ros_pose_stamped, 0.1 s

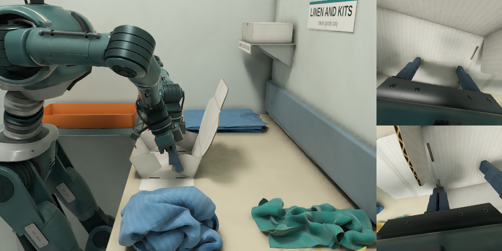R 421 -117 39, 37 -1 -93, 3 100 0, 3. L 401 38 15, 2 0 -100, 2 100 0, 89. Base. Camera 410 -1098 455, 4 96 -28, 100 -4 0
right_pose: {position: {x: 0.4213, y: -0.1167, z: 0.0387}, orientation: {x: 0.012, y: 0.982, z: -0.004, w: 0.189}}
right_gripper: {position: 0.0029}
left_pose: {position: {x: 0.4012, y: 0.0381, z: 0.0148}, orientation: {x: 0.010, y: 1.000, z: 0.000, w: 0.008}}
left_gripper: {position: 0.0890}
base: {forward: 0.0000, left: 0.0000, turn_left: 0.000}

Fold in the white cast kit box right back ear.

right_pose: {position: {x: 0.4163, y: -0.1146, z: 0.0253}, orientation: {x: 0.004, y: 0.987, z: 0.002, w: 0.164}}
right_gripper: {position: 0.0000}
left_pose: {position: {x: 0.3999, y: 0.0393, z: 0.0038}, orientation: {x: 0.009, y: 1.000, z: -0.003, w: 0.004}}
left_gripper: {position: 0.0895}
base: {forward: 0.0002, left: -0.0001, turn_left: 0.000}
